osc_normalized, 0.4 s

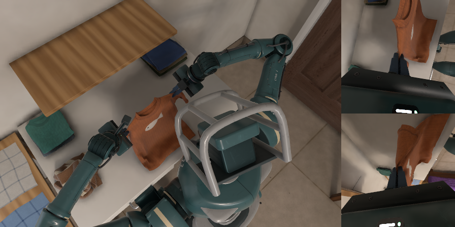R 365 -125 1029, 31 46 -83, -94 0 -35, 3. L 364 122 1030, 30 -47 -83, -94 0 -34, 2. Base. Camera 4 227 1891, 32 -30 -90, -67 -74 1

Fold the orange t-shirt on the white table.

[0.223, 0.004, -0.218, -0.003, -0.021, -0.004, 1.00, 0.224, -0.002, -0.225, 0.004, -0.024, 0.003, 1.00, 0.000, 0.000, 0.000]
